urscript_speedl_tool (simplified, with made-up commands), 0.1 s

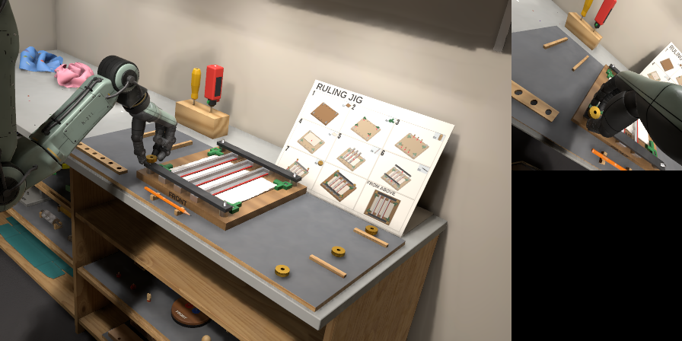R -205 563 1238, -1 100 -2, 63 2 78, 30, tips 20 32 149, 30 81 150, 8 81 150, -13 51 67. Base. Camera 1406, 5 42 91, 99 -12 0

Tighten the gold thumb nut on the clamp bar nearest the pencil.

speedl(in_tool([-0.004, 0.001, 0.001, 0.00, -0.02, -1.38]), a=5)
rq_move(187)
set_thumb([0.000, 0.000, 0.000])
set_index([0.000, 0.000, 0.000])
set_middle([0.000, 0.000, 0.000])
set_ring([0.000, -0.001, 0.018])
set_base([0.000, 0.000, 0.00])
